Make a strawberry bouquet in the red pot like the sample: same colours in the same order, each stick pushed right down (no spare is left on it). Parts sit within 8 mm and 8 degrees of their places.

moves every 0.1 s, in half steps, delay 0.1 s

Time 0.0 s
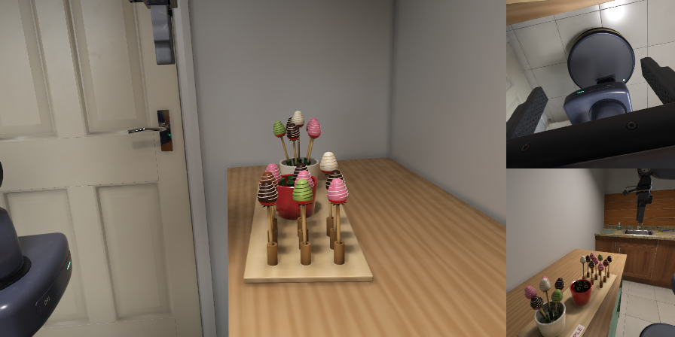C515 R469500403500600500515500401110e384445397

hold
B503503500
B512509500
R502500501 B524518499
B534526499
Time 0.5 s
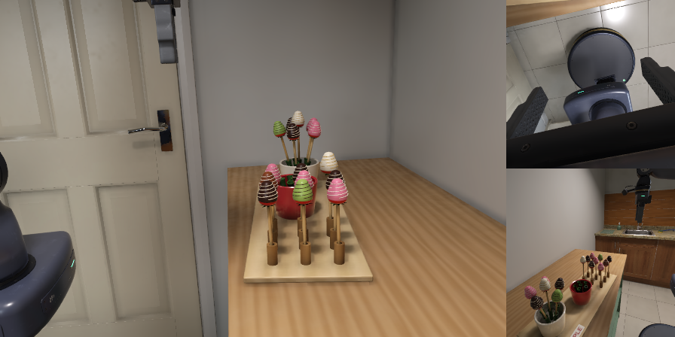C515 R471499405500600500515500401110e386445399

B541532499
B545534499
B547535499
B545534499
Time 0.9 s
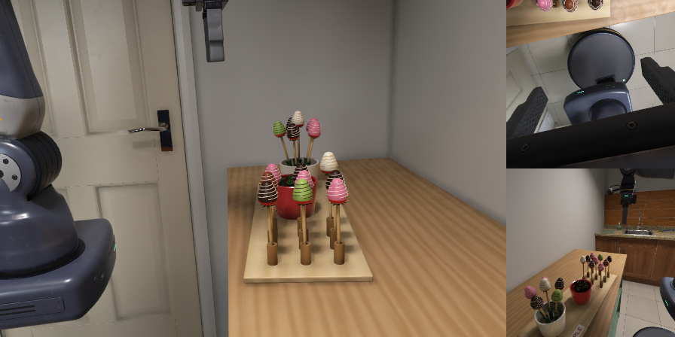C515 R488499422500600500514500401110e401445414

B539530499
B530524499
B519515499
B509507500
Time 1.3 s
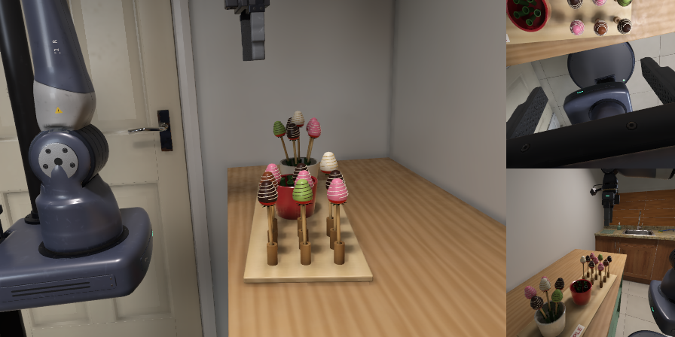C515 R502500437499600499514499401110e416445429

hold
hold
hold
hold
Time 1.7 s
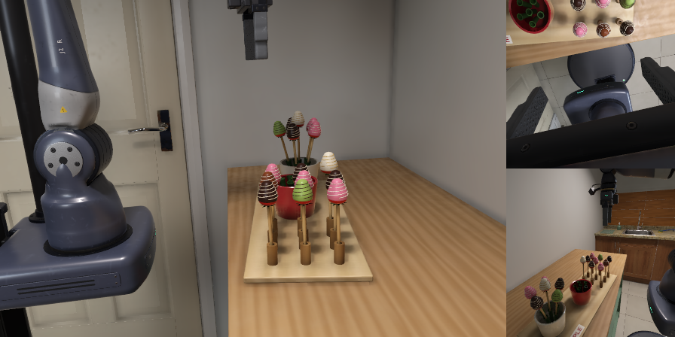C515 R502499437500600499514500401110e418445431

R510522500500494500460
R522546501500486500460
R532566504500478500460
R538576506500470500460
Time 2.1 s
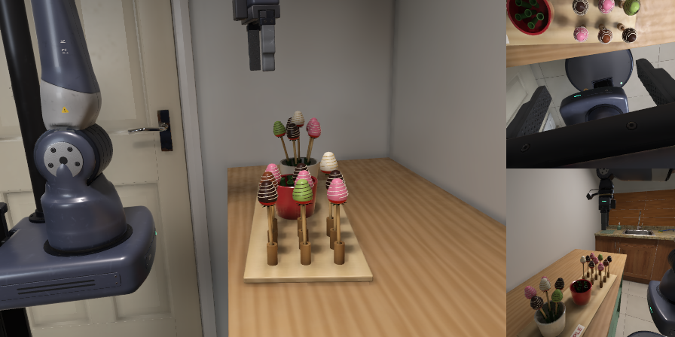C515 R506506438499600499521500402096e421446432

R538576506500464500460
R536572505501464498467
R535570504501466498500
R535574504501466498500
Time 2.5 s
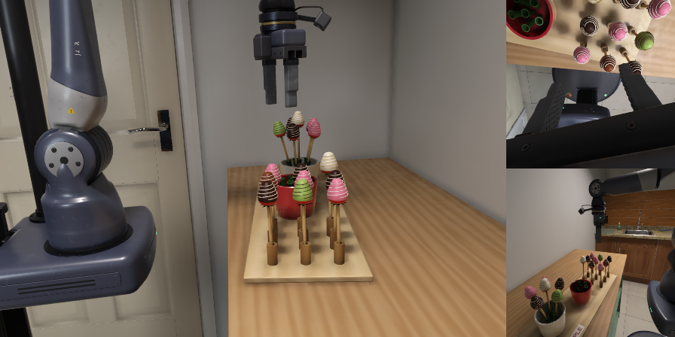C515 R514523439499600500546500411060e430446432

R536578505501466498500
R534578505500470500500
R525562504498480499500
R516544502500490497500
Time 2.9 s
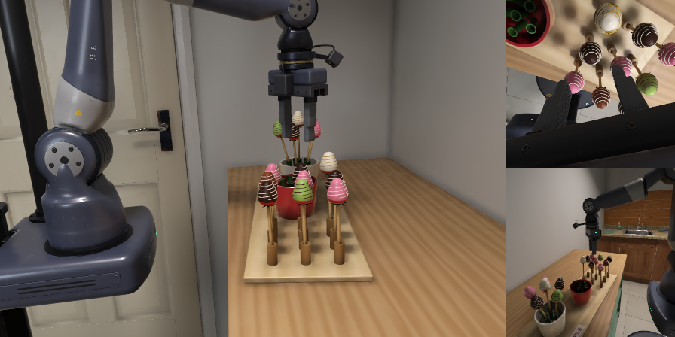C515 R522540440499600500565501424049e442449433

R506520499
hold
R498498499500500500500
hold
R500502500500500500497
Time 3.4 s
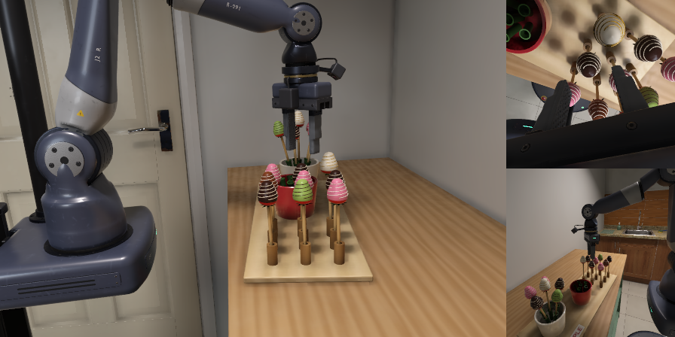C515 R523544441500600500567500426049e446450434

R497520500
R496540502500500500497
R496558502500500500497
R497568500500500500497
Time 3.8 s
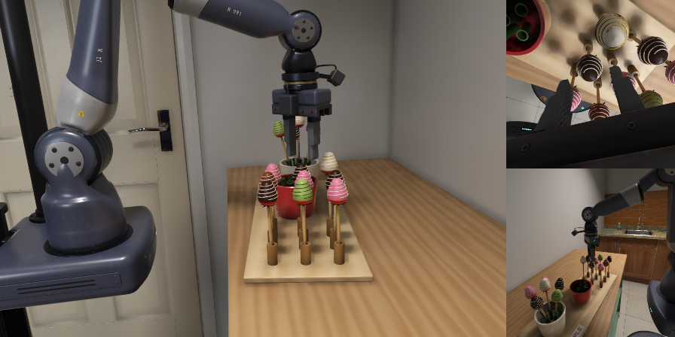C515 R523548441500600500567500426045e448451434

R500552500500500500497
R500532500
R498514499
hold
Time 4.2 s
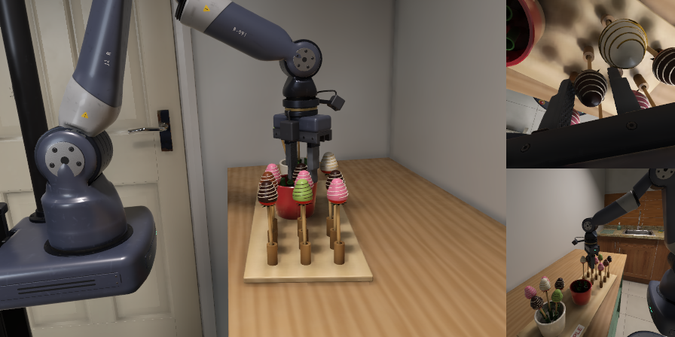C515 R523560441500600500567500426040e453453434

hold
R498498499500500500497
hold
R498498499500500500497
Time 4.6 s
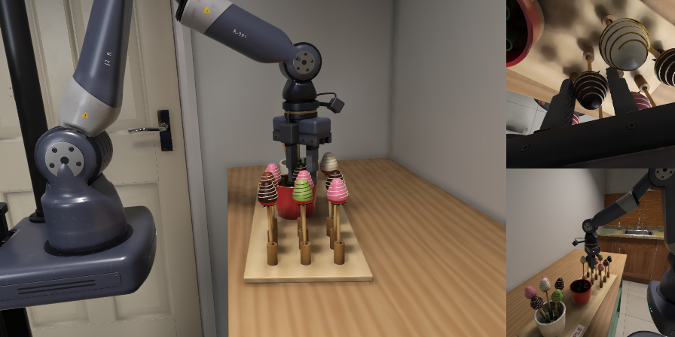C515 R523560441500600500567500426037e453453434

hold
R500500500501500498497
hold
R498496499500500500497
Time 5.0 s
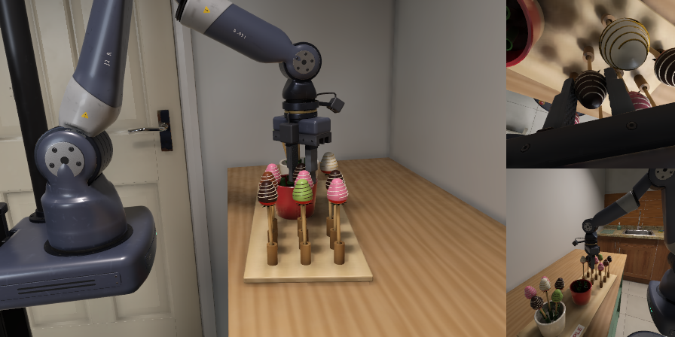C515 R523560441500600500567500426033e453453434

R498478499
R498454499
R499428502
R498410506497500500500
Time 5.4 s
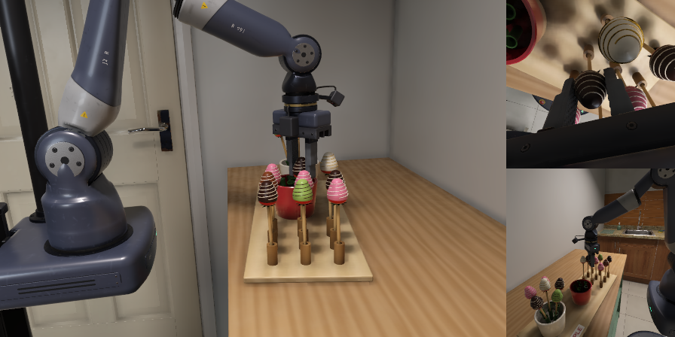C515 R523556441500600500567500426032e451452434

R496410525493500500500
R494422545490500497500
R492446567490500497500
R493466582487500498500
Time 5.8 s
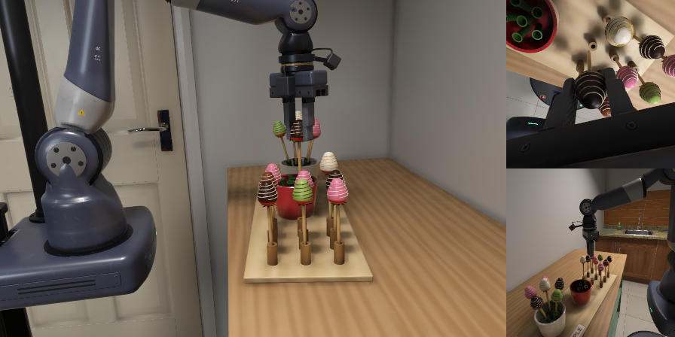C515 R522537447501600495567496426032e443449436

R494486591487500498500
R492496594487500498500
R491500596487500498500
R492500594490500497500
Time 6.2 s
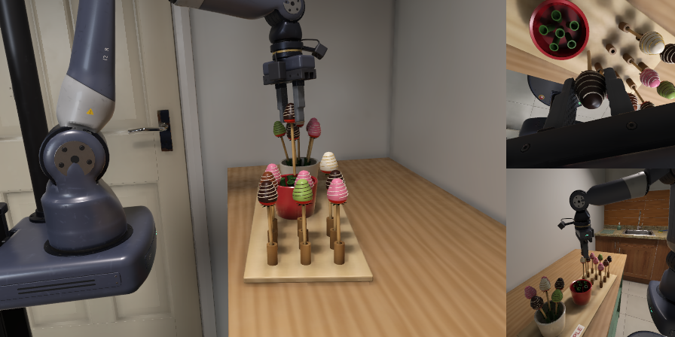C515 R520533466503599485567486427032e444450443

R491500588491500498500
R492500577494500498500
R496508552497500498500
R498514529
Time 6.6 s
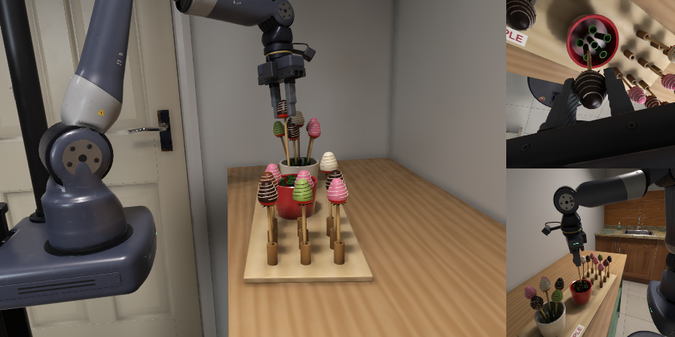C515 R518533486505597477567479428032e448454452

R500510510
hold
R498500496
hold
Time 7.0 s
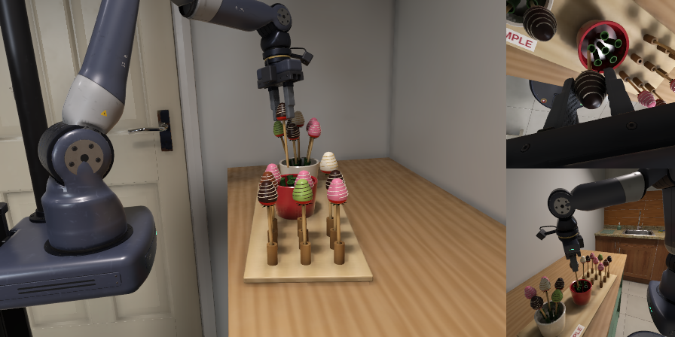C515 R518535490506597477567479429032e449455455

hold
R501506496496500499500
R500516493494498498500
R501534488496498499500
